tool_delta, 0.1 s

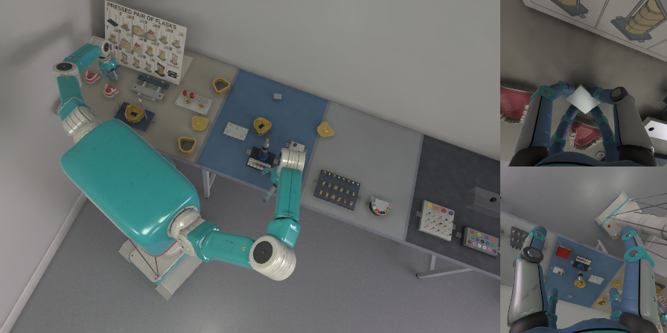R 210 1138 408, 0 100 0, -75 0 66, 126, tips 0 -73 123, 72 0 123, 0 72 123, -72 0 123. L -563 1543 1126, 1 100 -1, 71 0 70, 28, tips 0 21 123, 26 0 123, 0 -20 123, -24 0 124. Base. Camera 2419, 9 92 38, 100 -10 0

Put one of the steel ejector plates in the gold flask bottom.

R500500500500500500500 L489503450500500495485t500494497i489500496m500508497r511500496 B500500500
